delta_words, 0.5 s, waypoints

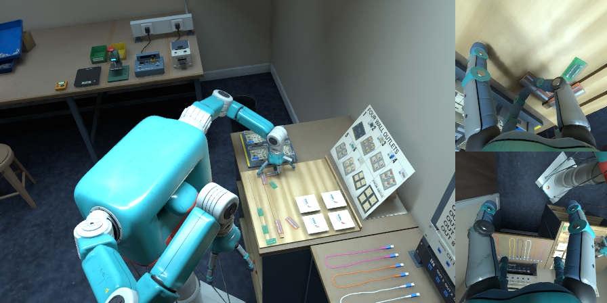R -64 856 517, 0 100 0, 47 0 88, 126, tips 0 -73 123, 72 0 123, 0 72 123, -72 0 123. L 140 1318 1236, 1 100 0, 19 0 -98, 11, tips 0 13 122, 84 0 118, 0 -12 122, -85 0 117. Base. Camera 2170, -5 69 72, 100 7 0

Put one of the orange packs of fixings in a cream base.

R right 0 L right 6 up 39 away 57 ccw 19 close 11t500491495i491500504m500515492r507500504 B500500500
